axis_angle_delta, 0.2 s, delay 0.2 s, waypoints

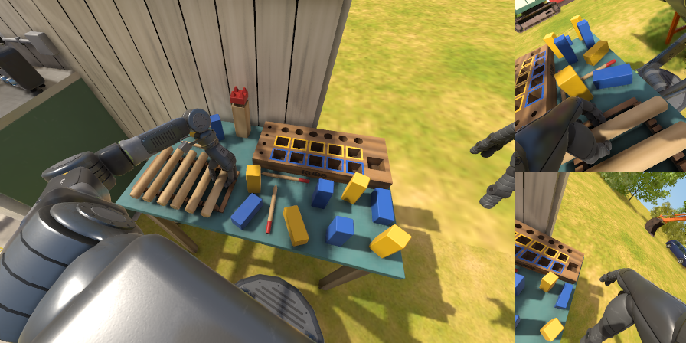R 438 -182 333, 0 0 -100, 100 0 0, 96, tips 15 -12 123, 23 106 124, 6 106 125, -10 40 67, -21 39 60. L 345 363 34, -30 11 -95, -25 95 19, 30, tips 15 -24 124, 24 -69 125, 6 -69 125, -10 -41 66, -22 -39 60. Base. Head 31 50. Camera 90 40 602, 50 32 -80, 51 -86 -3

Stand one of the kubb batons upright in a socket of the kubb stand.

right position: 0.0 -0.1 0.0; rotation: 0.08 -0.97 0.23 0.1; thumb: 0.0 0.0 0.0; index: -0.1 0.0 0.0; middle: -0.1 0.0 0.0; ring: 0.0 0.0 0.0; little: 0.0 0.0 0.0
left position: 0.0 0.0 0.1; rotation: -0.16 -0.01 0.99 0.4; gripper: 1.3; thumb: 0.1 -1.5 -0.4; index: -0.1 0.6 -0.2; middle: 0.0 0.8 -0.3; ring: 0.0 0.0 -0.2; little: 0.1 0.0 -0.2
base: 0.0 0.0 0.0
